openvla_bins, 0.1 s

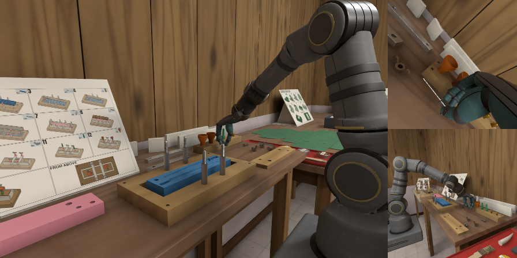R 111 48 817, -1 96 26, -70 -19 69, 6, tips 13 29 104, 20 48 105, 6 47 105. Base. Camera 238, -1 -98 -18

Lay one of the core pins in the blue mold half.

123 123 110 127 124 127 0 128 128 128 128 128 128 128 128 128 128 128 128
